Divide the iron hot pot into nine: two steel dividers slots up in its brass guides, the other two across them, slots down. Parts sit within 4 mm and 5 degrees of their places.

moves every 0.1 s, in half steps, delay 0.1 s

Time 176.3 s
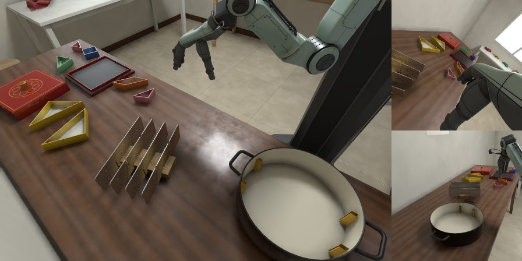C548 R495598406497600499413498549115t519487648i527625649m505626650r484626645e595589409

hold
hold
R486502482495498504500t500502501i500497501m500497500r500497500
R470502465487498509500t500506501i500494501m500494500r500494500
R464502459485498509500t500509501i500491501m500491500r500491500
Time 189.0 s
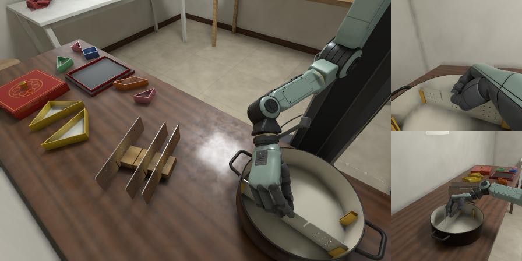C548 R554633301544572446440479423000t521550648i528567651m506564650r484562645e613592407

hold
Rt501510496i500494498m500498499
Rt500503499i500498500m500499500r500499500
Rt500499500i499500500m500501500r500501500
R501502498i499500500
Rt500499500i500501500m500501500r500501500
Rm500501500r500502500
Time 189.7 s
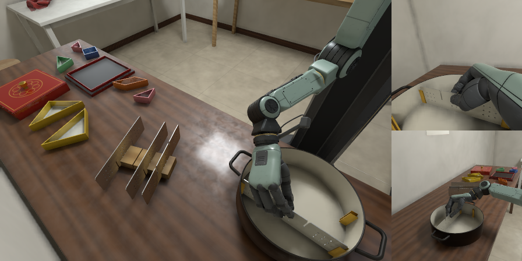C548 R554634301544572446440479423000t521548648i527568652m506566650r484563645e613592407

R500500500t500497500i500503499m500503500r500504500
Rt499492500i500507499m500506500r500509500
Ri500505499r500508500
Rt499495501i500502499m500504500
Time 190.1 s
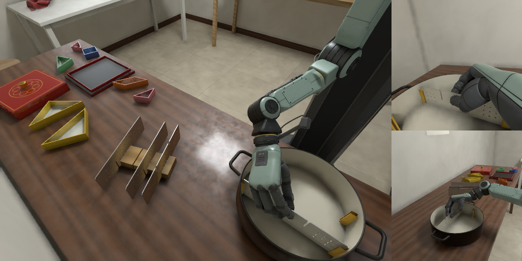C548 R554634301544572446440479423009t521543648i528573651m506570650r484569645e613592407

R500494500t499498501
R497464501i500499500
R492432505500502500500
R484420511501508498500
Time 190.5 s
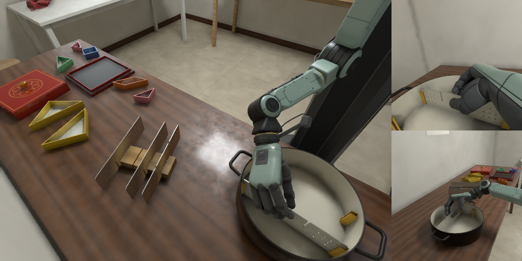C548 R554628301544572446439479423014t520540649i528573650m506573650r484573645e614592407

R473426516499514497500
R456442524498522499500
R443460530498526499500
R433478536499530497500r499501500
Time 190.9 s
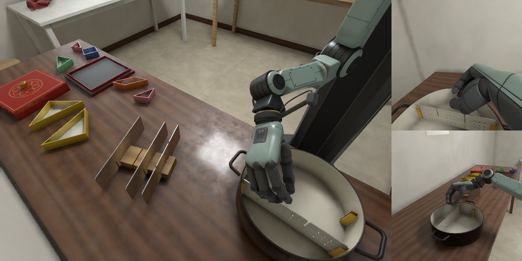C548 R546614306537571440429480432014t520540649i528573650m506573650r484573645e615592409

R429490538499534497500
R428498540499536497500
R428500540498538499500
R428500540498536499500
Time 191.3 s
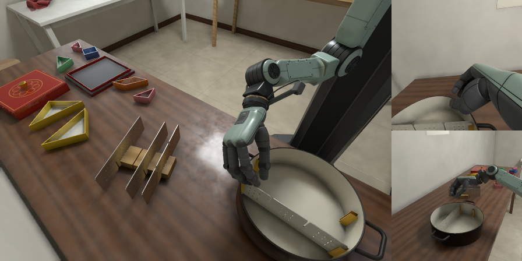C548 R529611314522570432414481453014t520540649i528573650m506573650r483574645e616592410

R426502539501536498500
R427502537501536498500
R427502537499536497500
R426502539499538497500
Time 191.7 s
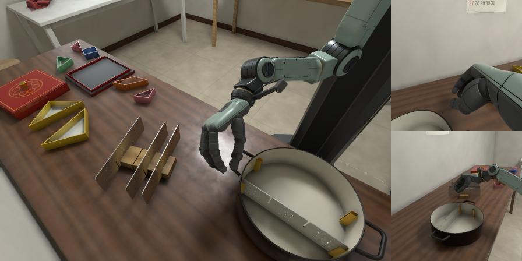C548 R514611321506570428405483475014t520540649i528573650m506573650r483574645e615592410

R427500537500538500500
R427500537500536500500
R427502537501536498500
R427504537501538498500
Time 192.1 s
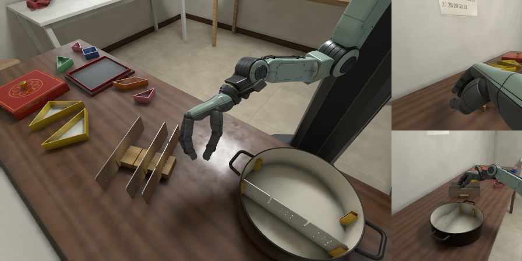C548 R495611331486569429401485505014t519540649i528573650m506573650r483574645e610592408

R428504535501538498500
R432510533501534498500
R437516529500530500500
R450522523500526500500
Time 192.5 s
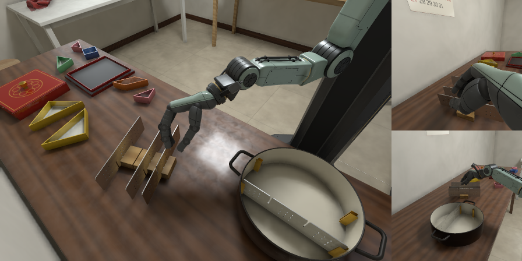C548 R481612338471569434405486528014t519540649i528573650m506573650r483574645e605591406

R466524516501520498500
R479518508501512498500
R491514504
R496508502
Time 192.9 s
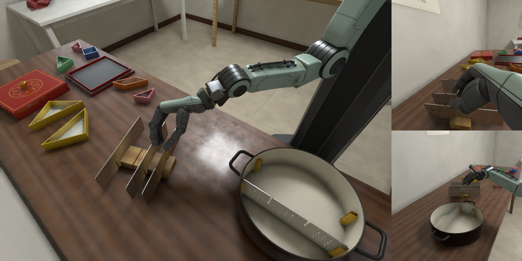C548 R472617343462569439410487542014t520540649i528573650m506573650r483574645e600589404

hold
hold
hold
R500520500502502501500
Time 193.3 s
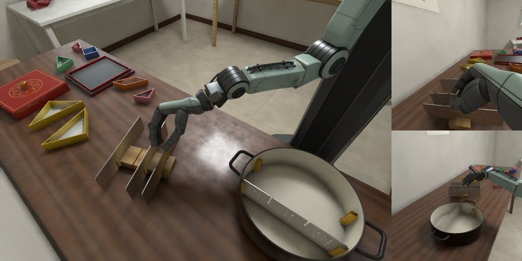C548 R471618343462569439410487542014t520540649i528573650m506573650r483574645e600589404

R499540502
R500546500
R500546500499502502500
R500542500
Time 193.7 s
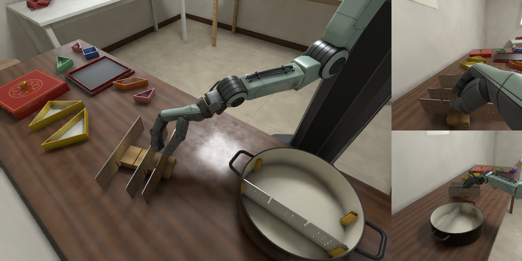C548 R471627343460569440411486543014t520540649i528573650m506573650r483574645e600589403

R500534500500500500500
R500518500
hold
hold
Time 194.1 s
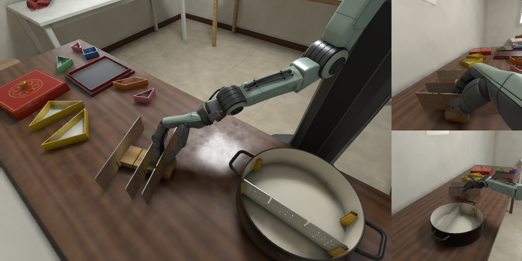C548 R471632343460569440411486543014t520540649i528573650m506573650r483574645e599589403

Rt500502500i500497500m500498500r500499500
Rt500505500i500494500m500495500r500495500
Rt500505500i500494500
Rt500505500i500493500m500495500r500495500
Rt500505500i500494500m500495500r500495500
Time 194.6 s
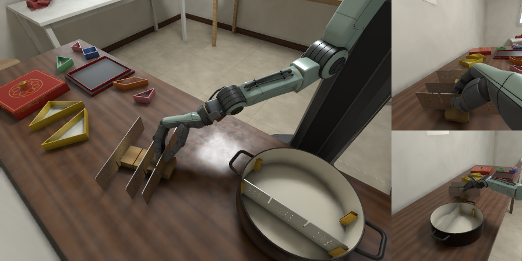C548 R471632343460569440411486543003t520545649i528566651m506568650r483569645e599589403

Rt500505500m500495500r500495500
Rt500503499i499496499m500500499r501494500
Rt501510496i499493497m500499498r501498499
Rt502516493i499490495m500497497r501497499
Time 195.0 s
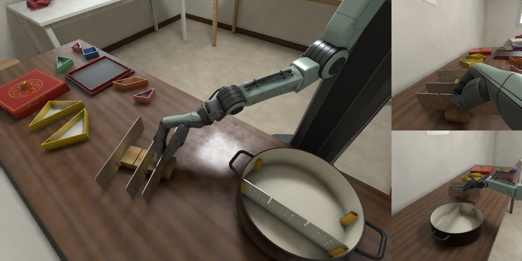C548 R471632343460569440411486543000t520546649i527563651m506565649r484565646e599589403

R500500500t502518493i499489495m500496498r500497499
Rr500497499
hold
R500496500r501496498
R500482500
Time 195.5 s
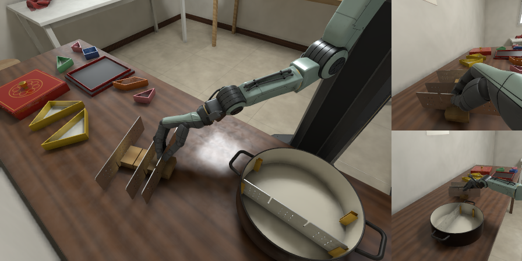C548 R471632343460569440411486543000t519548648i527563650m505565649r484565646e599589403

R500462500
R502442501
R502428501
R500420500m500497499r500498499
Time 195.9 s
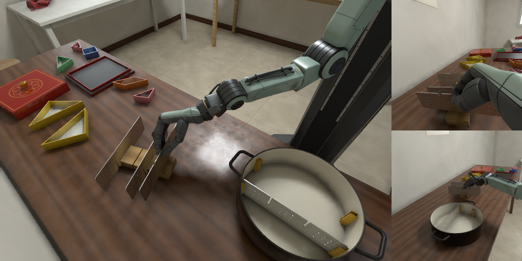C548 R471623343460569440411486543000t519548648i527564650m505564648r484563645e600589404

R500420500
R500434500
R500452500
R500474500
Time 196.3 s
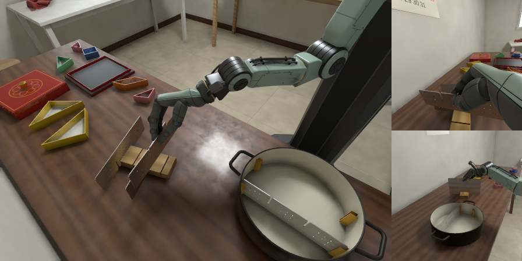C548 R471608343460569440411486543000t519548648i526564650m505564649r484563645e599589403

hold
hold
hold
hold
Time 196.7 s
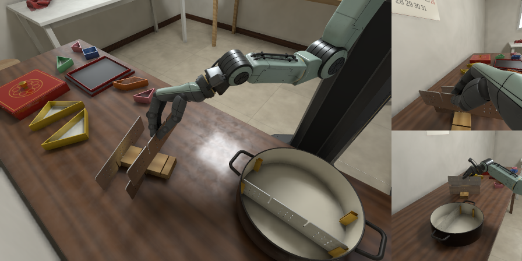C548 R471606343460569440411486543000t519548648i526564650m505564649r484563645e599589403

Rt503516494i500492497
hold
hold
Rr500499500
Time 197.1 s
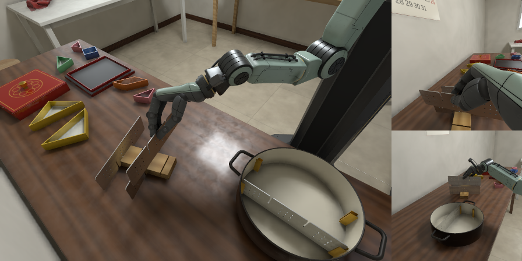C548 R471606343460569440411486543000t520548648i527564650m505564649r484563645e599589403

hold
Ri500493498
hold
hold
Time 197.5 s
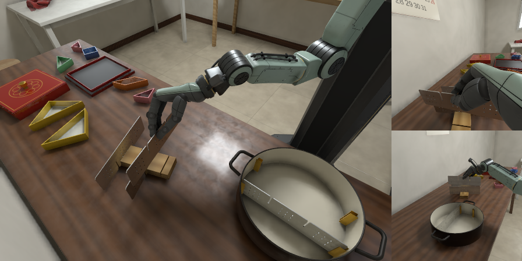C548 R471606343460569440411486543000t520548648i527565651m505564649r484563645e599589403

hold
R535496494500486500500
R568496486500472500500
R584496482500468500500
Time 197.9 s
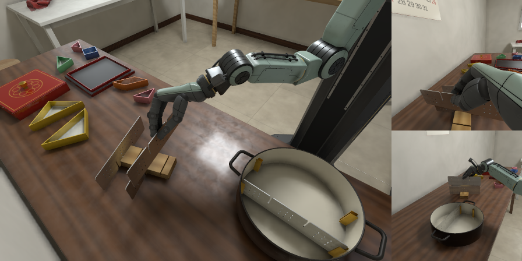C548 R476606342465570437408487537000t520549648i527565651m505564649r484563645e603590405

R588496480500466500500
R591496479500464500500
R591496479500462500500
R593496480498460499500
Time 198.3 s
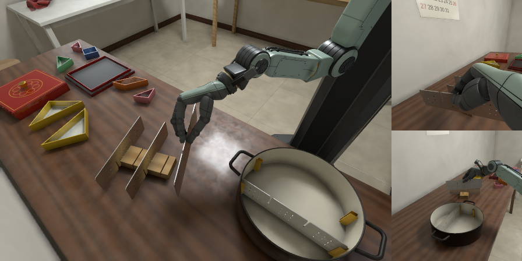C548 R496605337482570431402486512000t520549648i527565651m505564649r484563645e615592411

R594496479498460499500
R593496476498462499500
R593498476501462498500
R593498476501460498500
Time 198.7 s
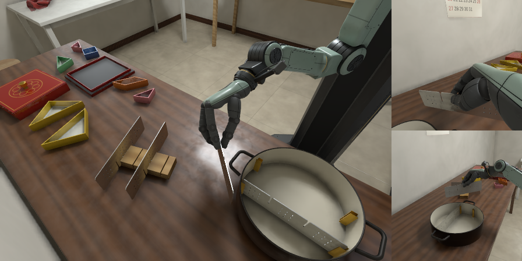C548 R518605332502570429402486484000t520549648i527565651m505564649r484563645e623593414

R595498477499460497500
R595496477498460499500
R593496476498460499500
R594498474499462497500
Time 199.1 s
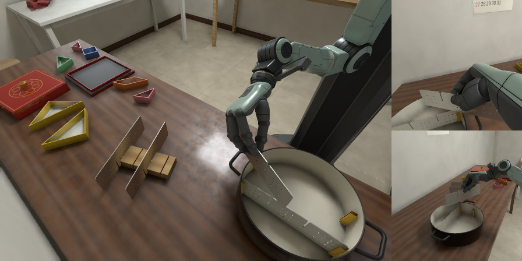C548 R539605327522570433411487456000t520549648i527565651m505564649r484563645e628593416

R594502474499462497500
R586506476501464498500
R578510478501466498500
R563516483499474497500
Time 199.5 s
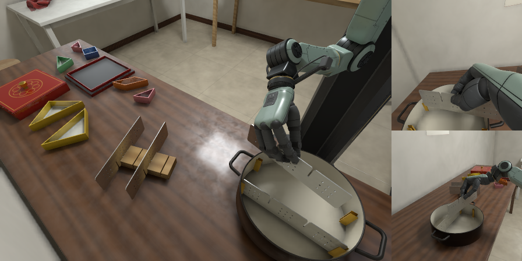C548 R560606322540571442426488434000t520549648i527565651m505564649r484563645e630593418

R547520489498480499500
R528518494498488499500
R514512497500494500500
R506504499
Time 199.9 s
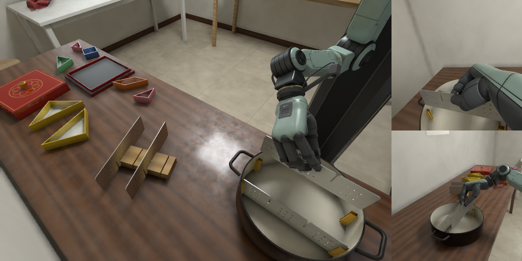C548 R569610319548570447434488426000t520549648i527565651m505564649r484563645e631593419

hold
hold
R498506499499500497500
R498516499498502496500
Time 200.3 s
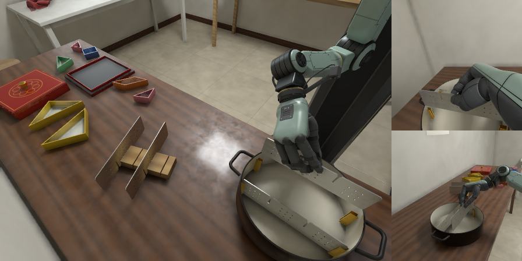C548 R569611319548570447435488425000t520549648i527565651m505564649r484563645e630593419

R498520499
R498522499
R498524499
R500524500
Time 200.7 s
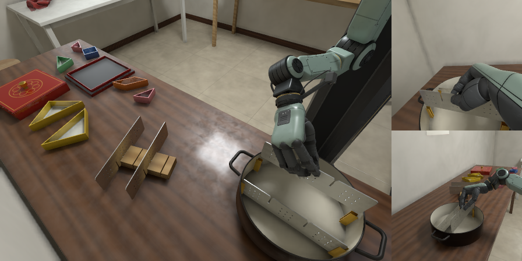C548 R569616319549569446434488426000t520549648i527565651m505564649r484563645e631593419

R502522501
R499518502
R499512502
R500506500
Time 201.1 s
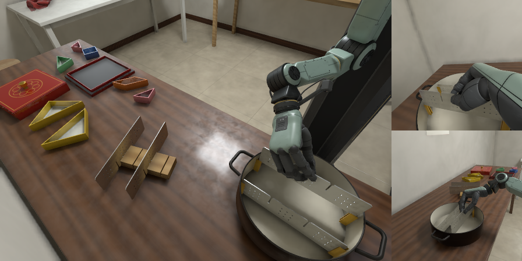C548 R569621319549569446434488426000t520549648i527565651m505564649r484563645e631592419

hold
hold
hold
R501522503497500501500
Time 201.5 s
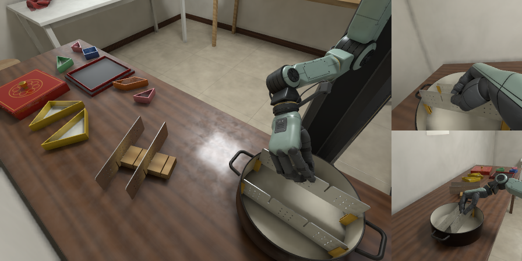C548 R569621319548569446434488426000t520549648i527565651m505564649r484563645e631592419

R501544506493500503500
R503552507494500506500
R502548504496502507500
R502532501499502506500
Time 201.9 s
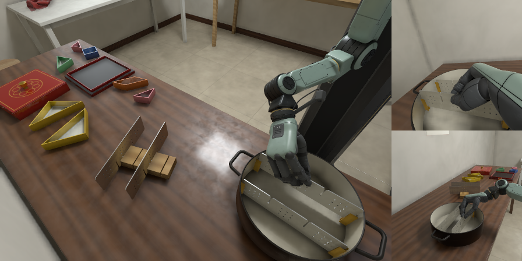C548 R569631319546568444435483426000t520549648i527565651m505564649r484563645e633592420

R502514501503500507500
hold
hold
hold
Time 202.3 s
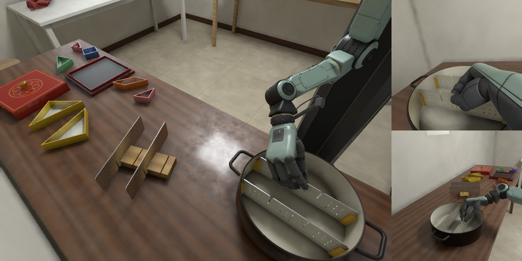C548 R569633320544570444435482426000t521549648i527566651m505564649r484563645e633592421

R500504500t501507498i500496499m500498500
Rt500499500i500499500m500499500r500501500
Ri500500499m500501500
Ri500500499r500501500
Rt499500500i500501500m500502500r500501500
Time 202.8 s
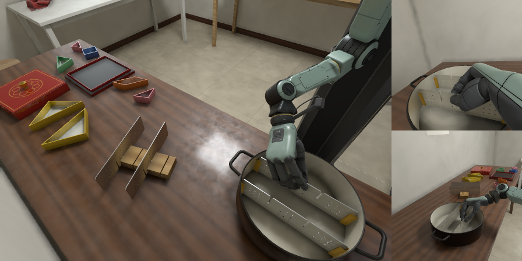C548 R569634320544570444435482426000t521547648i528567651m505565649r484564645e633592421

Rt500499500i500501500r500502500
Rt500495500i500505500m500505500r500505500
Rt499492500i500507499m500506500r500508500
Ri500505499r500507500
